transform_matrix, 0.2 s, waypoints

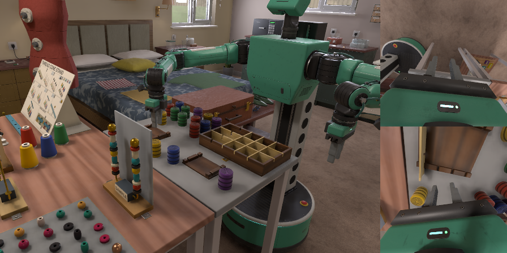R 710 -163 99, -1 0 -100, -90 -44 1, 32. L 450 492 150, 0 0 -100, 100 6 0, 32. Base. Camera 1320 802 591, -58 -70 -41, -78 63 4
right matrix: 0.443 -0.897 -0.008 0.710 -0.897 -0.443 -0.002 -0.163 -0.002 0.008 -1.000 0.099; gripper: 0.032
left matrix: -0.065 0.998 0.002 0.450 0.998 0.065 -0.001 0.492 -0.001 0.002 -1.000 0.150; gripper: 0.032
base: 0.000 0.000 0.000

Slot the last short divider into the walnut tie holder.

right matrix: 0.279 -0.960 -0.006 0.748 -0.960 -0.279 -0.003 -0.200 0.001 0.007 -1.000 0.099
